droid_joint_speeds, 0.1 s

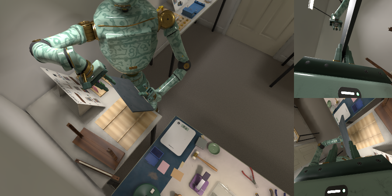R joints 120 41 -86 83 -87 104 0, 501 -146 522, 8 51 -86, 30 -83 -47, 36. L joints 46 24 -91 80 23 88 63, 426 -4 264, 29 -59 75, 30 -69 -66, 8. Torso joints 379. Base. Camera 960 -72 1156, -49 10 -87, 21 98 0

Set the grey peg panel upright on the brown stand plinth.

[0.00, 0.00, 0.00, 0.00, 0.00, 0.00, 0.00, 0.67, 0.19, -0.47, 0.23, -0.53, -0.38, 0.58, 0.12, 1.00, 0.000, 0.000, 0.000, 0.00]
